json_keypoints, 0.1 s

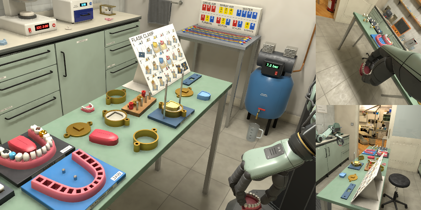R 655 200 969, -7 -8 -99, 80 -60 -1, 33, tips 20 30 149, 31 84 150, 9 81 150, -13 52 67. Base. Camera 1147 490 1489, -48 -73 -48, -85 52 6
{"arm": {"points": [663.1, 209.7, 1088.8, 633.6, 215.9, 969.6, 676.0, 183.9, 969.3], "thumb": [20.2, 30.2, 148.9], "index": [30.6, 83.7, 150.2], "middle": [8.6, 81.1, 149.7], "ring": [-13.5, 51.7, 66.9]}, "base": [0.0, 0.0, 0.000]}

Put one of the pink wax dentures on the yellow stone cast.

{"arm": {"points": [659.1, 195.9, 1092.2, 635.6, 197.8, 973.0, 666.0, 174.5, 972.7], "thumb": [21.3, 38.1, 147.6], "index": [30.4, 80.2, 149.4], "middle": [8.1, 77.6, 148.7], "ring": [-13.4, 51.8, 66.8]}}
